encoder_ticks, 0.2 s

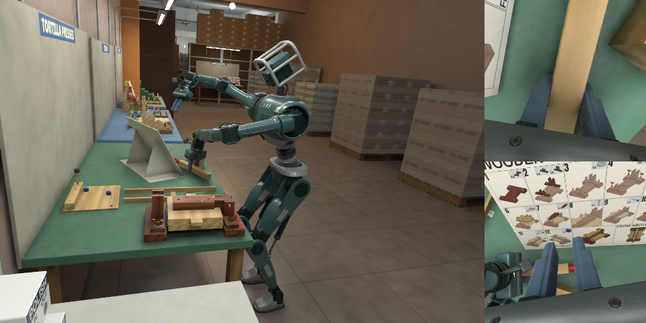R joints 121 52 -106 97 -77 63 12, 559 -212 1138, 48 30 -82, 53 -85 0, 18. L joints 79 5 -100 79 -103 63 13, 466 -87 830, 11 -23 -97, -90 -44 0, 30. Torso joints 391. Base. Camera 719 1556 1387, -30 -91 -29, -95 29 8
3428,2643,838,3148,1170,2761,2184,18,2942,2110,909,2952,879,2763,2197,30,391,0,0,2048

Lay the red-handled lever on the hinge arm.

3428,2643,838,3148,1170,2761,2184,18,2970,2118,928,2976,900,2790,2203,18,391,0,0,2048
